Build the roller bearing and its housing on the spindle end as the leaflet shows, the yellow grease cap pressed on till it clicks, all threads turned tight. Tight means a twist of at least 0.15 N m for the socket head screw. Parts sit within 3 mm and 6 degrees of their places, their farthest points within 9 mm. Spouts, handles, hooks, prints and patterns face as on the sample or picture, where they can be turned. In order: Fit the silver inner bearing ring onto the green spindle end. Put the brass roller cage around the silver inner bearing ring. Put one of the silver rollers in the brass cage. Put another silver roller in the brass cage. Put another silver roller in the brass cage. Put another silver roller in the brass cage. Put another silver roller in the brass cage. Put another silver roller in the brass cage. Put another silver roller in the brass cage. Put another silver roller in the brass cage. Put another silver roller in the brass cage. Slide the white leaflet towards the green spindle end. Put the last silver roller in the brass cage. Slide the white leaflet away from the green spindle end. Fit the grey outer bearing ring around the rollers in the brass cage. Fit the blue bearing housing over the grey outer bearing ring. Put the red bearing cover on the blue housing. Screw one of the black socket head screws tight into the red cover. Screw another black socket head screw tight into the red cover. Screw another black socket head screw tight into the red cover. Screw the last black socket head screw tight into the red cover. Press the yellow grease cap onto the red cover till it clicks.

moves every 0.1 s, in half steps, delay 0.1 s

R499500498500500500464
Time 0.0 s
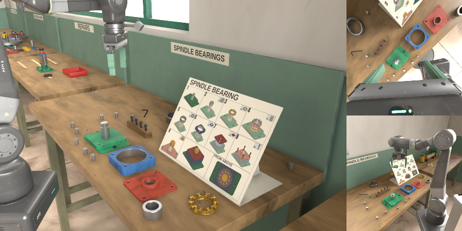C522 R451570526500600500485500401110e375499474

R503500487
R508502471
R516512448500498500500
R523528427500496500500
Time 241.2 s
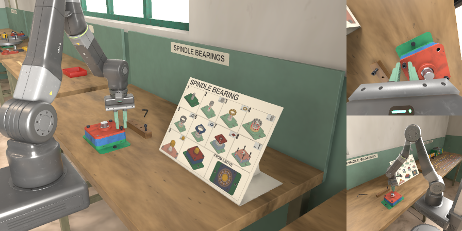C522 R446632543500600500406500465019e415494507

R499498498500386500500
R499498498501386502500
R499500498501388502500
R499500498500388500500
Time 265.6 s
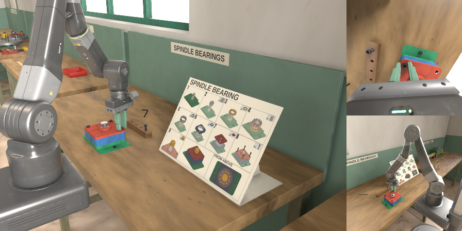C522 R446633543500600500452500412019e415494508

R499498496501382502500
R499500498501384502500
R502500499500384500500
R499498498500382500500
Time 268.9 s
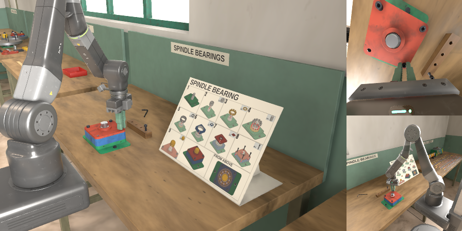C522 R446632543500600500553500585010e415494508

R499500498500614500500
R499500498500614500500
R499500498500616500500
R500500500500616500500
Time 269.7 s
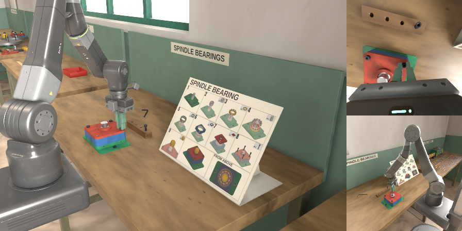C522 R446633543500600500573500431010e415494508

R502500499500614500500
R501500498500616500500
R501500498500616500500
R501500498499616498500
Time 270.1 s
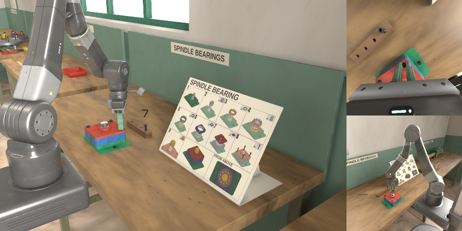C522 R446633543499600500493500400010e415494508

R501500498499616498500
R499500498500608500515
R499500498500570500500
hold
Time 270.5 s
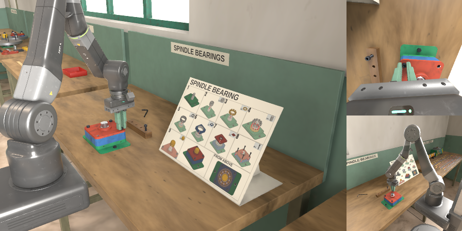C522 R446633543500600500424499435012e415494508

hold
hold
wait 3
R502484499
R507472502502494499500
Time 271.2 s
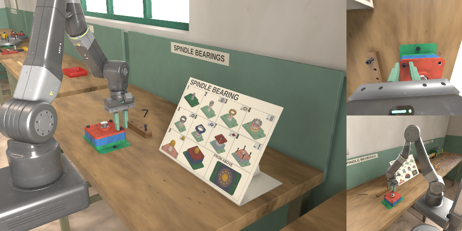C522 R446633543500600500421500439025e415494508

R517474508502466499500
R527484513500436500500
R532490516500414500500
R532492516500404500500
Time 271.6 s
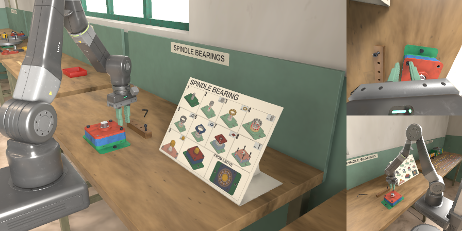C522 R450628545500600500439500421025e416493505

R529494515500400500500
R529496515500398500500
R531496514500398500500
R532498516500398500500
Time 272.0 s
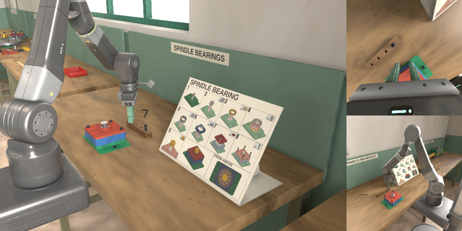C522 R456627549500600500500500400025e419495507

R530500517500398500500
R529500515502398499500
R527500513500406500500
R524502512500420500500
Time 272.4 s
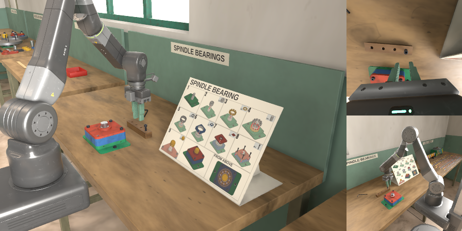C522 R463627553499600500577501436025e423497510

R522506511500444500500
R519510507500468500500
R512506505500486500500
hold
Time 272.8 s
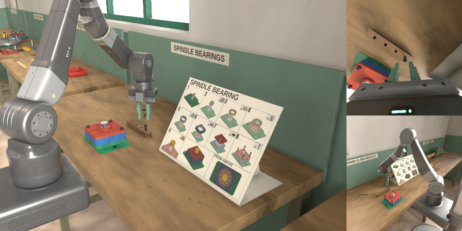C522 R469628556499600499597501476025e426500513

hold
R497498497502500499500
hold
hold
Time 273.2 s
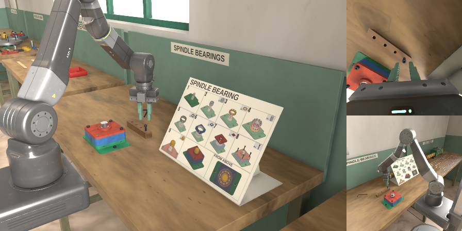C522 R469628556499600500597501478025e426500513

R499516498
R499532496499500498500
R499534496
R498524499502500499475
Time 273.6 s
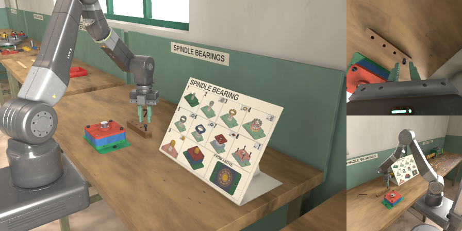C522 R469631556499600500597501478025e428502515

R499512498
hold
R499498498
R499496498
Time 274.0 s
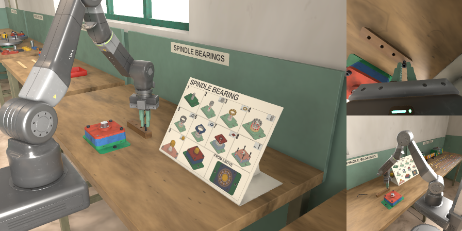C522 R469636556500600500597500478012e429503517

R499482498
R498466499
R493448496500496500500
R487436489500488500500
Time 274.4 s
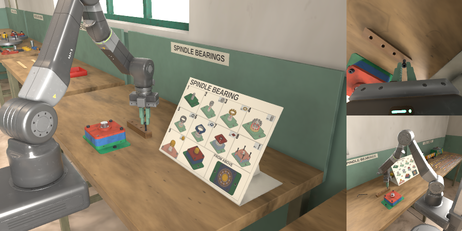C522 R469632556500600500597500478012e427501515

R471440477500460500500
R454454469500428500500
R447468467500406500500
R449478467498396501500
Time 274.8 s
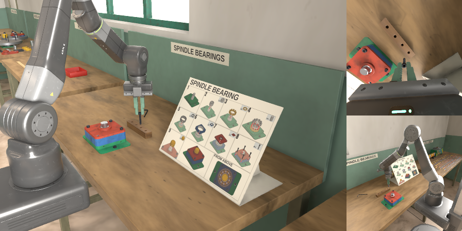C522 R464621553500600501600500500012e420494505

R451484466498394501500
R451488466500394500500
R449492467500394500500
R449494467500394500500
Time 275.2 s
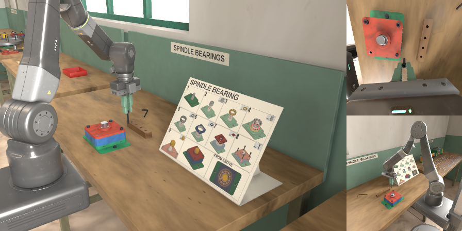C522 R453616546500600500570500571012e413489497

R449496467501394502500
R449498467501394502500
R449500467500392500500
R449502467500394500500
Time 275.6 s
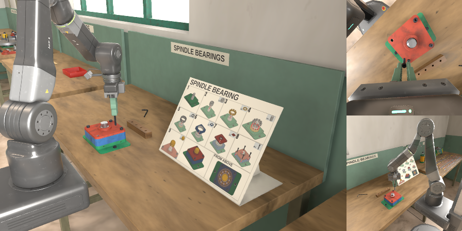C522 R440616538500600500486500599012e407485490

R451504468500404500500
R454508469501416502500
R462512475501446502500
R474514480500476500500
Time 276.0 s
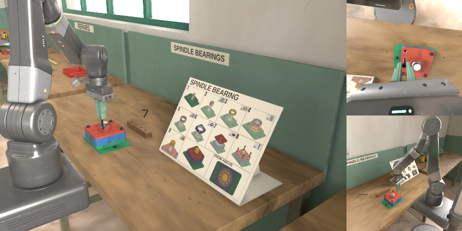C522 R429617531500600500423500564012e402483484

R487508491500492500500
R497502497
hold
hold
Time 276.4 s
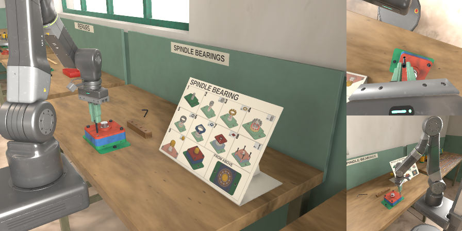C522 R426619529500600500416500555012e401483484

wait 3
R500500500
hold
R502500499
hold
hold
R499510498
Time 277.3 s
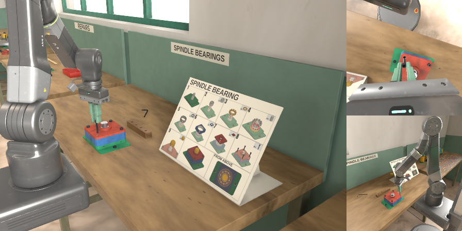C522 R426619529500600500417500555012e401483484

R499520498500498500500
R502524499
R502526499
R500536500
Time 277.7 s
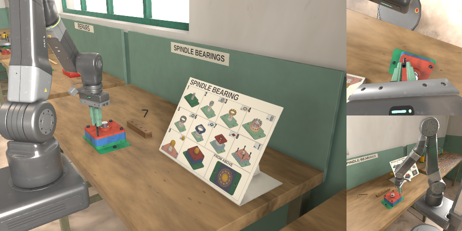C522 R426623529500600500416500554012e402485488

R500544500
R499536498
R499520498
hold
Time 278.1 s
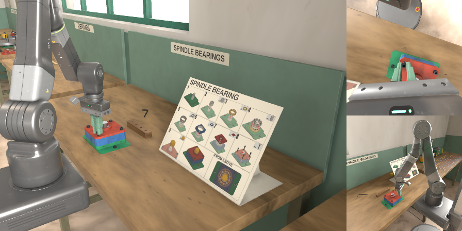C522 R426631529500600500416500554012e404488498

R501504498
hold
hold
R501504498500550500500
R501504498500600500500
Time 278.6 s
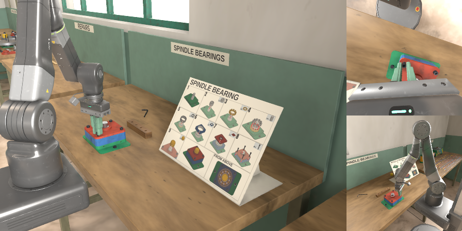C522 R426631529500600500416500554012e404488499

R501504498500616500500
R501504498500618500500
R501504498500620500500
R500504500500620500500
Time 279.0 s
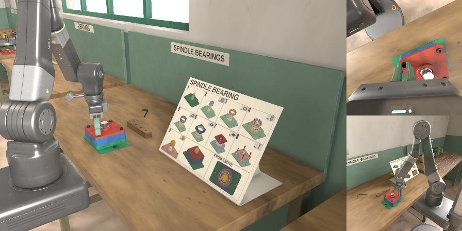C522 R426632529500600500482500598012e404488499

R500502500500618500500
R500502500500618500500
R500502500500618500500
R502502501500618500500
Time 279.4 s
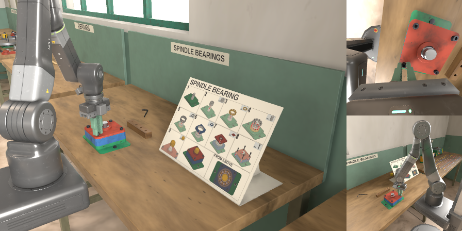C522 R426632529500600500566500575012e404488499

R502502501500620500500
R502502501500620500500
R502502501500618500500
R502502501500618500500
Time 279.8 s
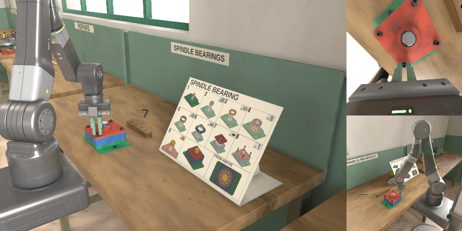C522 R426632529500600500600500495012e404488499

R502502501502618499500
R504502501499618498500
R504502501499618498500
R504502501502620499500
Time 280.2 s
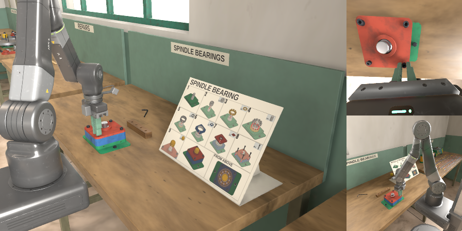C522 R425632529500600500559500419012e404488499

R504502501502620499500
R504502501499618498500
R504502499499618498500
R504502499500618500500
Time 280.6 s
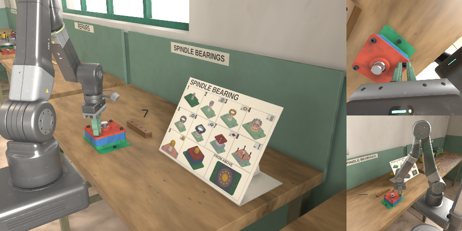C522 R425632529500600500473500404012e404488499

R504502499500618500500
R504502499499610498510
R504502499499570498507
hold
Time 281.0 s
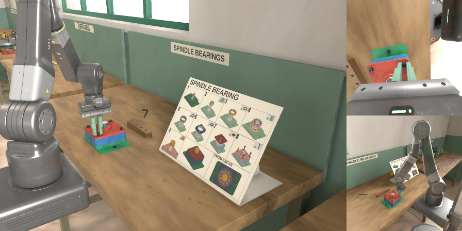C522 R426632529500600500409500459012e404488499

R503502497500504500500
R501498498500492500500
R499498498500450500500
R500498500500406500500
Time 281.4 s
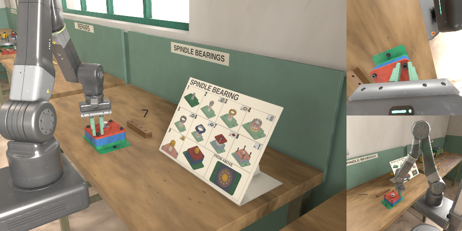C522 R426632529500600500406500466019e404489499

R500500500500388500500
R499500498500384500500
R501500498500382500500
R501498498501382502500
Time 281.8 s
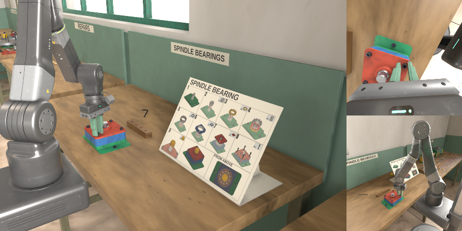C522 R426632529500600500448500415019e404489500

R499498498501384502500
R500500500500384500500
R500500500500382500500
R499500498500382500500
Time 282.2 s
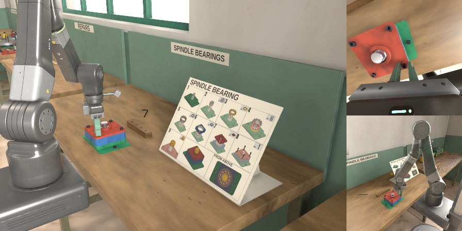C522 R426632529500600500545500411019e404489499

R501500498500384500500
R501498498500384500500
R500498500500382500500
R499500498500382500500
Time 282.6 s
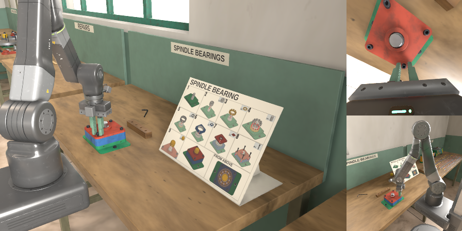C522 R426632529500600500598500479019e404489499

R499500498500382500500
R499500498500382500500
R499500498500384500500
R501500498500384500500
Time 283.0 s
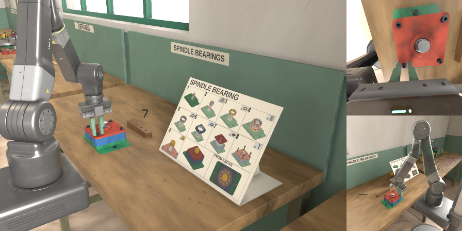C522 R426632529500600500577500564019e404489499

R502498499500382500500
R500498500500382500500
R499500498500384500500
R499500498500384500500
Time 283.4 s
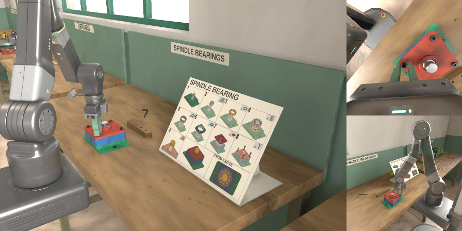C522 R426632529500600500509500600019e404489499

R499500498500382500500
R499498498501390502481
R501498498501432502500
hold
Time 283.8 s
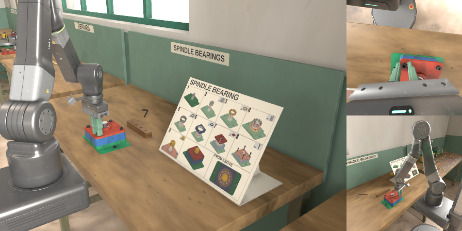C522 R426632529500600500422500562019e404489499

hold
hold
hold
hold
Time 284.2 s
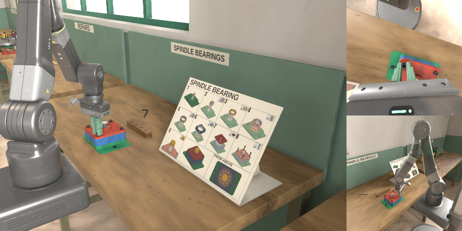C522 R426632529499600500416500554011e404488499

hold
R501500498499550498500
R501500498499600498500
R501500498500616500500
R501500498500616500500
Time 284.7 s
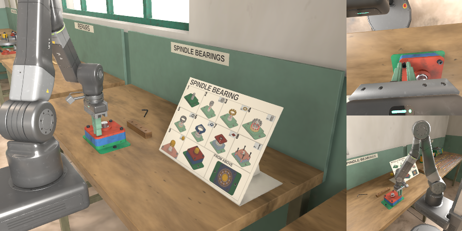C522 R426632529500600500442500581011e404488499

R502500499500616500500
R500500500500618500500
R500500500500618500500
R500500500500616500500
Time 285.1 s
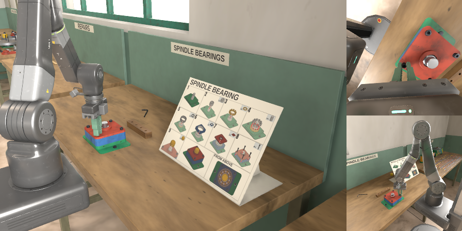C522 R426632529500600500538500592011e404488499

R500500500500616500500
R502500499500618500500
R502500499500618500500
R502500499500618500500
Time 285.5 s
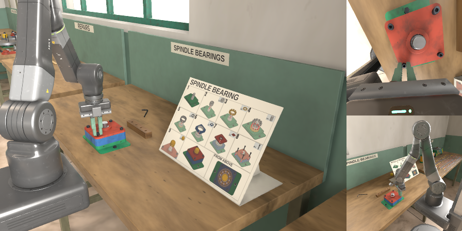C522 R426632529500600500596500528011e404488499

R502500499500616500500
R502500501500616500500
R502500501500618500500
R502500501500618500500
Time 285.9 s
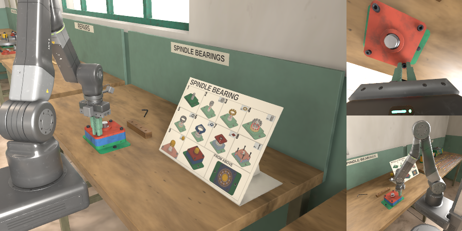C522 R426632529500600500582500442011e404489499

R502500501500618500500
R502500499500616500500
R502500499499616498500
R502500499499618498500
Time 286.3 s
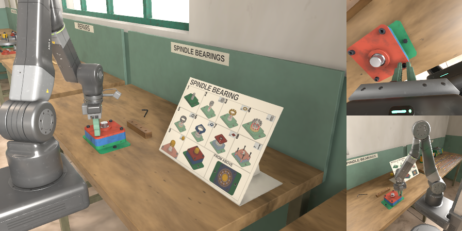C522 R425632529500600500506500400011e404489500

R504500499500618500500
R504500499502618499500
R504500499499616498500
R504500499499608498510
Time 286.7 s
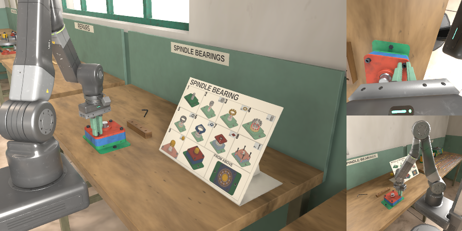C522 R426632529500600500425500433011e404489500

R502500499499568498508
hold
hold
R501500498502500499500
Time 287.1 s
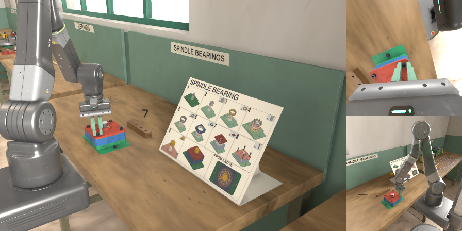C522 R426632529500600499405500469013e404489500

R501500498
R501498498500492500500
R499498498500450500500
R499500498500404500500
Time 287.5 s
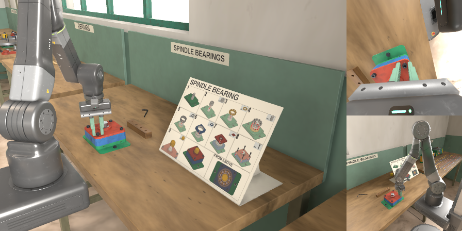C522 R426632529500600500406500467019e404489500

R499500498500386500500
R500500500500384500500
R502500499500382500500
R501498498500382500500
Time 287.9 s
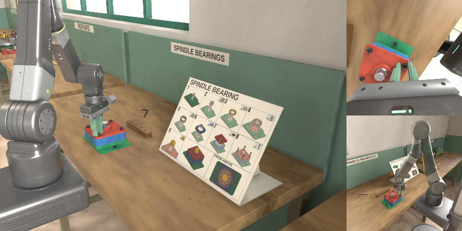C522 R426632529500600500469500405019e404489500

R499498498500384500500
R499500498500384500500
R499500498500382500500
R501500498500382500500
